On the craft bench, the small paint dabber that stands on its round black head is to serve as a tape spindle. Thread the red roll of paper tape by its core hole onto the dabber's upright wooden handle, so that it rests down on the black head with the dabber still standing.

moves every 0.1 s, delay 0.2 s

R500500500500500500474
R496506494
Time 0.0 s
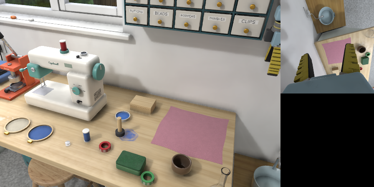C532 R613584424500600500462500408092e665522401

R488515486
R479523478
R471527475
R467528474
R466527476
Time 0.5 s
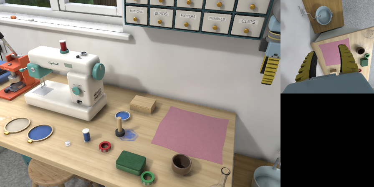C532 R607592418501600500462500408066e661526399

R467524479
R467523480
R465522481e470516499
R464521482e469515499
R465520482
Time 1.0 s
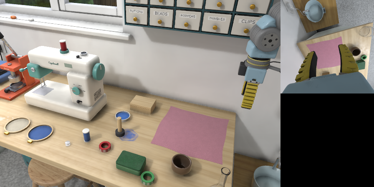C532 R588607405501600500462500408066e646538397

R463520482
R461521483
R458520482
R457520481
R454520481
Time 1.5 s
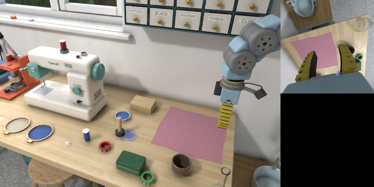C532 R568620395501600500462500408066e626548395

R453521481
R452519482
R453516482
R459514484
R465509488
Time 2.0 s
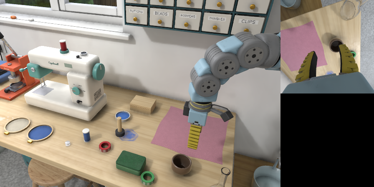C532 R542632385501600499462500408066e600555386

R476506492
R488501496
R498500501
hold
hold
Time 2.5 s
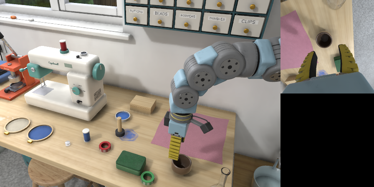C532 R529636380501600500462500408066e585557378

R500500500
hold
B505500500
B515500500
B527500500
B539500500
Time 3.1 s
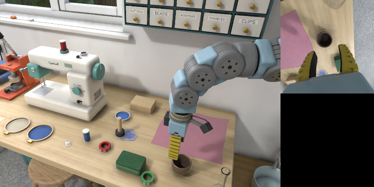C532 R528636380500600500462500408066e584557379

B548500500
B555500500
B560500500
B563500501
B564500501
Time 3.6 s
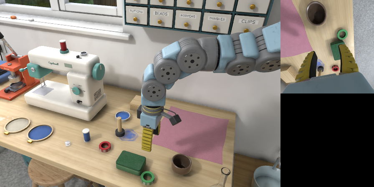C532 R505636390500600500462500408066e564557387

B561500500
B556500500
B548500500
B539500500
B529500500
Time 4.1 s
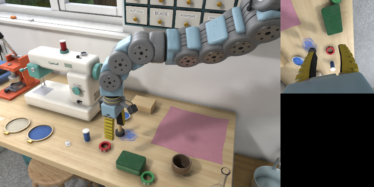C532 R474636402500600500462500408066e532557400

B517500500
hold
hold
hold
hold
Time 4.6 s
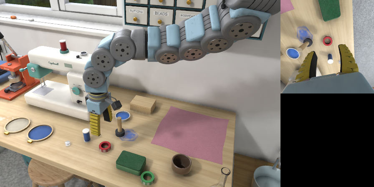C532 R464636407500600500462500408066e519557405

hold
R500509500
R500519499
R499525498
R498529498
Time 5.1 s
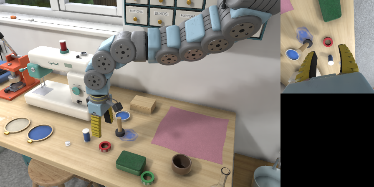C532 R465639407501600500462500408066e520557404

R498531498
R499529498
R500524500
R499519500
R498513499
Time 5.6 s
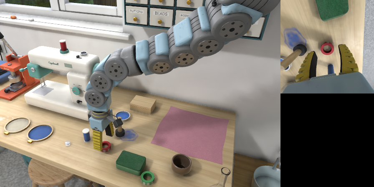C532 R465655406501600499462500408066e513561399

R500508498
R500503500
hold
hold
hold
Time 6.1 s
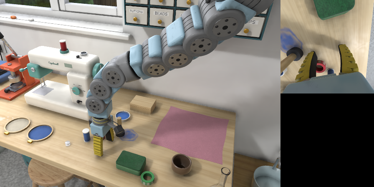C532 R464661406500600500462500408066e510562396

R499490501501495502500
R497481504501490503500
R494481513501489503500
R486483521500489504500
R484494529500489504500
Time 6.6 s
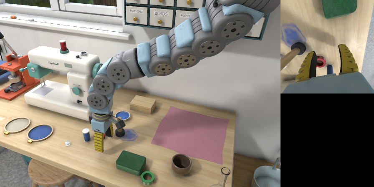C532 R464655407497600501471500404066e514562398

R484506530501490504500
R487514519501494502500
R496518510
R497514503
R499509500
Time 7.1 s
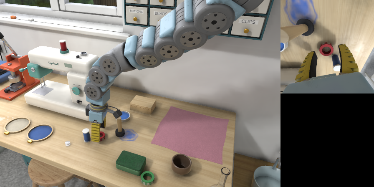C532 R456657420492600501487500401066e506558403

hold
R500501500
R500500500500499500500
hold
hold
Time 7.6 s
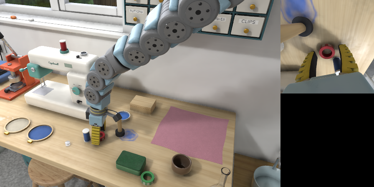C532 R456660420492600501487500401066e498556401

hold
hold
R500500500500500500460
R500500500500500500460
R500500500500500500460
R500500500500500500460
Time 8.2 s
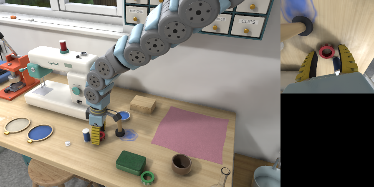C532 R456660420491600501487500401057e499556401

R501501500500500500490
R501501500500500500490
R501497501500501500490
R500489501500501500490
R499481501500500501490
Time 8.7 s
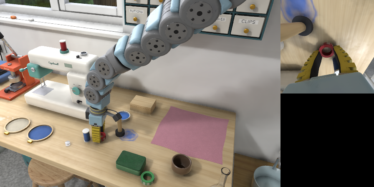C532 R456660420492600501487500401037e499556401

R501472499500500500490e525498512
R502465500499500500490
R498447499e523478524
R505449502e522475524
R521473504
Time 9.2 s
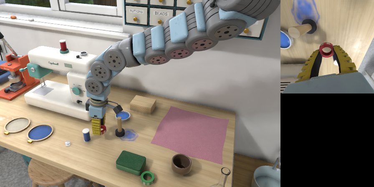C532 R457647421491600503486501401036e511558407

R535489509
R539497510
R533499508
R525500508
R516500505
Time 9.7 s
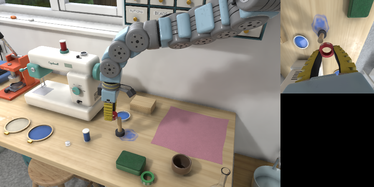C532 R471635424491600502487501401036e529551419

R509501502
hold
hold
hold
R499501501
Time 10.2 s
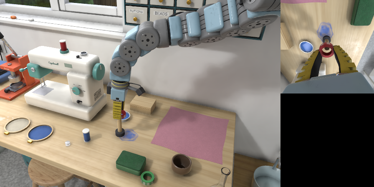C532 R478635426491600501487500401036e537551422

R497501501
R497501501
R498501500
R500505500
R500509500
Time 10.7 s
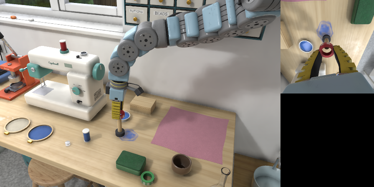C532 R476636426491600501487500401036e536551422

R500513500
R500515500
R500519501501500500500
R500522500
R499521499
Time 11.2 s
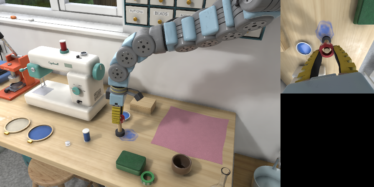C532 R476643426492600501487499401036e534554420

R500519500
R499516500
R499513500
R501509501
R501505500
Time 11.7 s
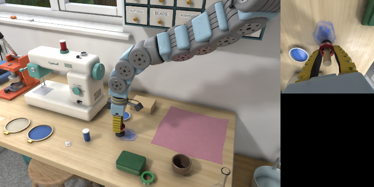C532 R476654426491600501487500401036e530559415

hold
hold
R500501500
hold
hold
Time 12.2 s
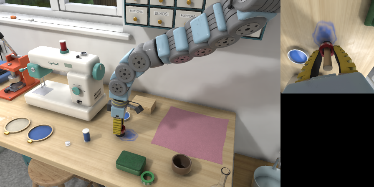C532 R476656426491600501487500401036e529560414

R500500500500500500534
hold
hold
hold
hold
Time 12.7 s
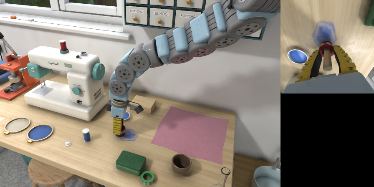C532 R476656426491600502487500401036e529560414

hold
hold
hold
R500498500
R500489500
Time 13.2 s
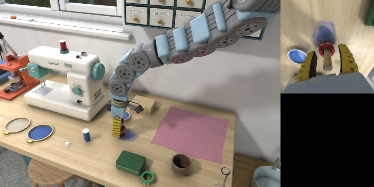C532 R476656426491600501487500401066e529560414

R500478500
R500469501
R498463501e508480517
R494461502
R490463505
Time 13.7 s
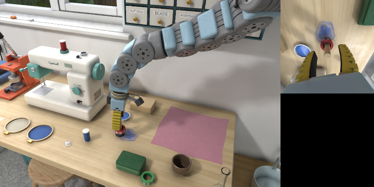C532 R477645426491600502487501401066e533557418

R487468508
R487475507
R492486505
R497495502
R499499500
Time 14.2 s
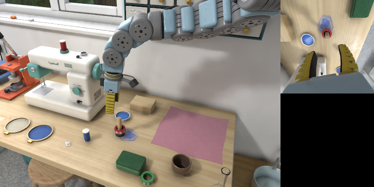C532 R471627429491600502487501401066e532547424

hold
hold
hold
hold
hold
